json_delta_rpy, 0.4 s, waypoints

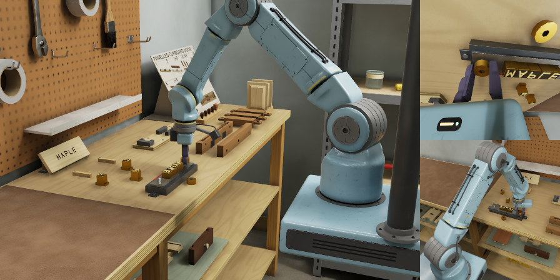R 555 -131 42, 1 1 -100, -32 95 1, 26. Base. Camera -49 1279 551, 33 -90 -28, -94 -35 1

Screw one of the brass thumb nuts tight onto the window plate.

{"arm": {"position": {"x": 12.2, "y": -4.0, "z": -2.0}, "rotation": {"roll": -0.3, "pitch": 0.5, "yaw": -54.3}, "grip": 0.20}, "base": {"forward": 0.0, "left": -0.2, "turn_left": 0.0}}
